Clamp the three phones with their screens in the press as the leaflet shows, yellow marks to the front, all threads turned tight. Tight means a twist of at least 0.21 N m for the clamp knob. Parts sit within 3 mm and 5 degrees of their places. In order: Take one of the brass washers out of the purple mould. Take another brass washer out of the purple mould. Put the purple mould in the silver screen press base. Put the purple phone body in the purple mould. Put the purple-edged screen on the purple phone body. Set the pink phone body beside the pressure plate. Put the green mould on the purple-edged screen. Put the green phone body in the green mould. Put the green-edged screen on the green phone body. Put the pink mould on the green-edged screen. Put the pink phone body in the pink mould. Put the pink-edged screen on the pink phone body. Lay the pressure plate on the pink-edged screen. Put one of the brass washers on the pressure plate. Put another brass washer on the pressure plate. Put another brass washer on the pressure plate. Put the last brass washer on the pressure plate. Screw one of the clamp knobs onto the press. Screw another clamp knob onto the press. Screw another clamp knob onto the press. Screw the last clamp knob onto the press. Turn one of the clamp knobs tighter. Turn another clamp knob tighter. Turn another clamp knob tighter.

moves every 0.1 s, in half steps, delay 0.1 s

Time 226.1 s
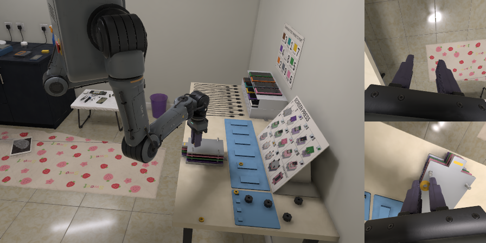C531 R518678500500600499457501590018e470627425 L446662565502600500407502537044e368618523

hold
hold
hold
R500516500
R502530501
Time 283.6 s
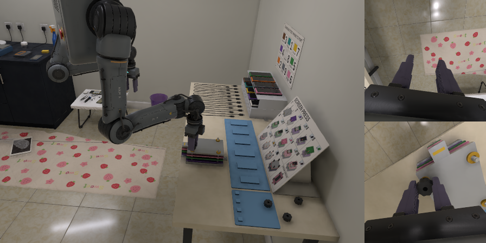C531 R518684501500600500560500580029e448627450 L434662602502600500407502537044e356618560

R500500502500616500500
R500500502500616500500
R500500502500616500500
R500500502500616500500e527500500
R500500502500618500500e514500499
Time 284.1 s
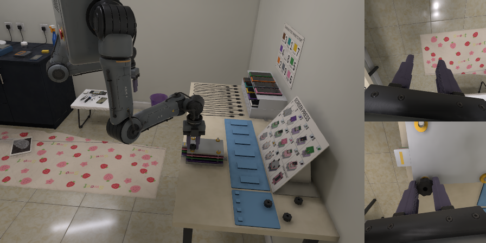C531 R518684501500600500598500482029e455627450 L434662602502600500407502537044e356618560

R500500502500618500500e504500499
R500500502500616500500e502498500
R500500502500616500500e504498499
R500500500500618500500e508498498
R500498500500610500500e510498500
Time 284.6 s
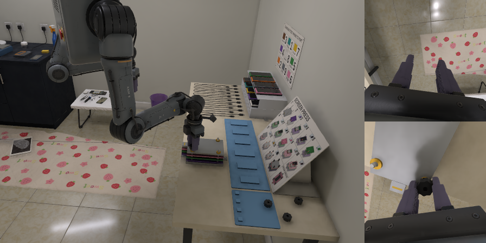C531 R518684501500600500527500404029e457627450 L434662602502600500407502537044e356618560

R500498500500568500500
hold
hold
R500498500500500500500
R500498500500500500511
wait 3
